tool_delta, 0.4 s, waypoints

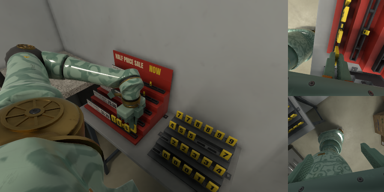R 286 125 -78, 0 100 0, 56 0 -83, 110. L -46 456 386, 0 100 0, 63 0 78, 7. Base. Head 56 38. Camera 552, 0 62 78, 100 0 0

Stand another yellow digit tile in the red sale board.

R501500500 L503500520500500500493 B500500500 E500500
